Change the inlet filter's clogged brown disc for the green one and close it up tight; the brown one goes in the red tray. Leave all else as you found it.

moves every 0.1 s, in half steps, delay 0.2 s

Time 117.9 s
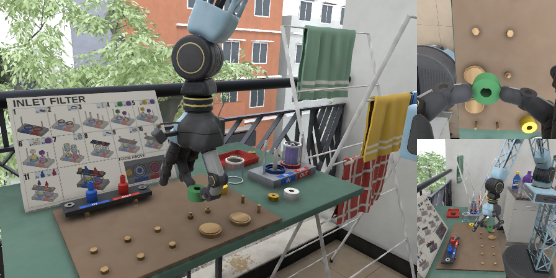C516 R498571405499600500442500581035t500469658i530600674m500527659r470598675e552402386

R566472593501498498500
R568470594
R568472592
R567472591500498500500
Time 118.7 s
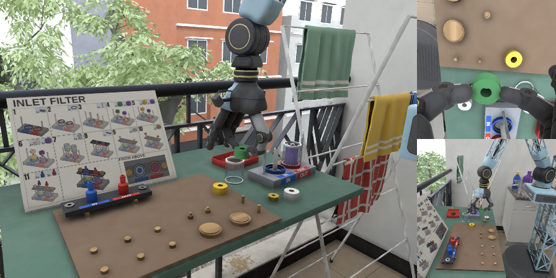C516 R525560442499600500440500580035t500469658i530598675m500527659r470596676e573392407

R567472591
R567470591
R567472591500500500500
R565474589500498500500
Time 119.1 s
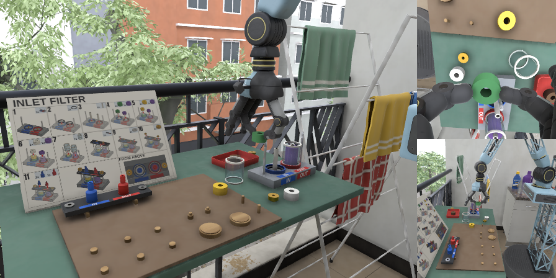C516 R537555458500600500439500579035t500469658i530598675m500527659r470596676e584389415

R558482578
R547492564
R534510546
R520524529
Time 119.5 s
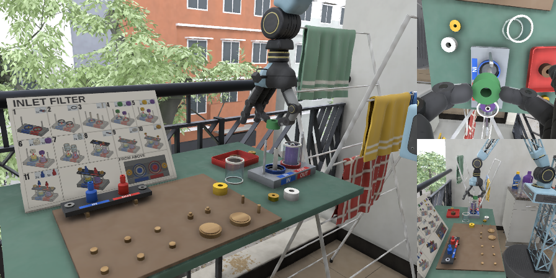C516 R551549478500600500438500579035t500469658i530598675m500527659r470596676e594388422

R511526514
hold
R502504501
hold
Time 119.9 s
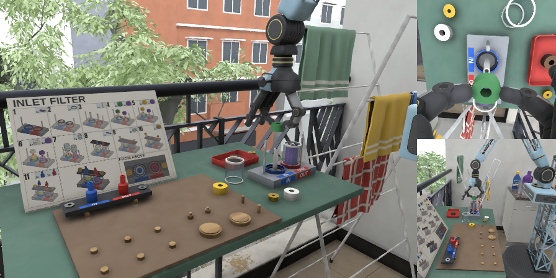C516 R555553483500600500438500579035t500469658i530598675m500527659r470596676e595390427

hold
hold
hold
R500516500
R500534500
